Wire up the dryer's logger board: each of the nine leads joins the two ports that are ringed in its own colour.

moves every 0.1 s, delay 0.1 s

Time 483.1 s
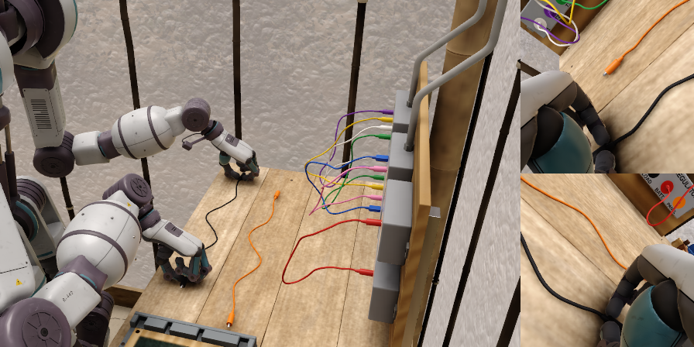C531 R459714483502598478597493477000t525544631i527572633m509555579e412655388 L490712598513598517405507530000t524457633i527429635m509445593e350689597

Lt501493496i501508496m500501496
Lt501489494i502511494
Lt501490495m500500496
Lt501490496i502511495m500500496
Lm500500496
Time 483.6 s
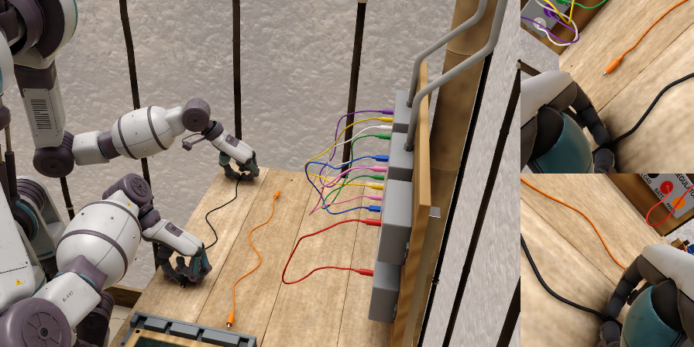C531 R459714483502598478597493477000t524545632i528572634m509556579e412654387 L490713598513598517405507530000t524456632i527429634m509446588e350689597

Lm500500496
R500501500 Lm500500496
L500502500
Lm500500496
R501500500497497501500 L499501500505500499500
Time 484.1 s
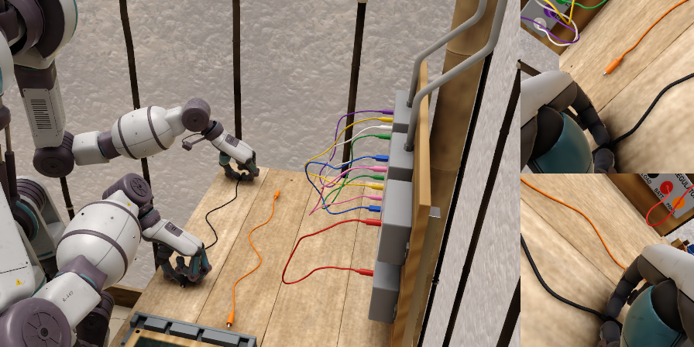C531 R459714483502598478597493477000t524545632i528572634m509556579e412655388 L490713598513598517405507530000t524456632i527429634m509446582e350689597

R501499500492492502500 L499500500512500497500
R501499500487488502500 L499499499518499495500m500498498e488497505
R500499501485486501500t501506497i501493496 L500499498520499494500
R500499501485486501500t500502499i500496498e519494508 L499500498521499494500e487499496
R500499501486486500500 L500500498520499494500e488499496
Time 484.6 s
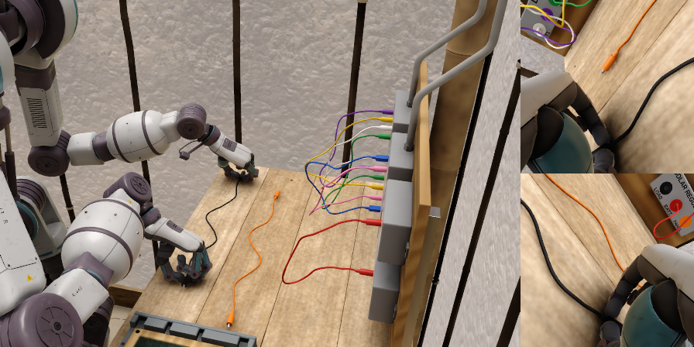C531 R459713482505592462600493495000t524545632i527572634m509556579e419653391 L490712599519590540405507531000t524456632i527430635m509444579e346689596

R500500500486486500500 L499501498521499493500e488497501
R499501501486486499500 L499502498521499493500t501492496i502509495e488498497
R500498502489489499500t501505499i501495498 L499501498521499493500t501491496i502510495e491498500
R500494501 L500502499520499494500t502490496i502511494
R500489500501499501500 L499500499516500495500
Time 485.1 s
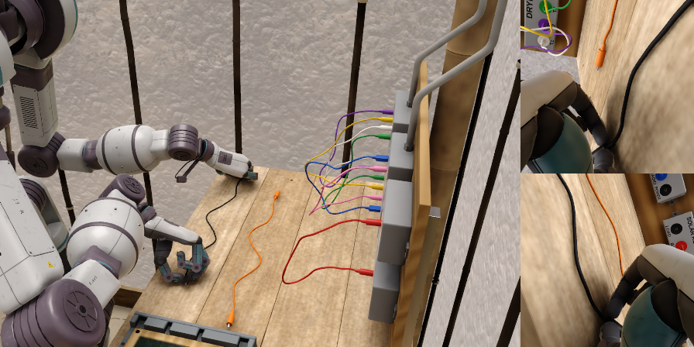C531 R460712482516582445598493518000t525544633i527572635m509556579e425651393 L491711600527568569405507530000t524456632i527430635m509444578e341688595

R500483499508499502500 L499495499509500497500
R500480498513499503500 L500489501500500500500e502499506
R500480498515499503500t500505498i501494497 L501483502492500503500t502492497i502509495
R500486499512500502500 L501479503488501504500t501493497i501508496
R500494500t500504498i501495497 L501481502486501505500t501494498i501507497
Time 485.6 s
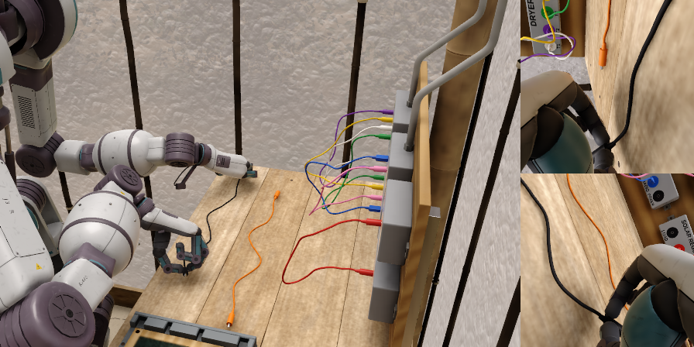C531 R460704482514590460598493518000t525545633i527572635m509556579e421644383 L491705600528565571405507531000t524456632i527430635m509444578e342688598

L501486501488500504500t501493497i502508496
R500500501 L501492500t501492497i502509495
L500499500498500501500t501490496i502510494
L499500500t501494498i501507496
Lt501497499i501504497
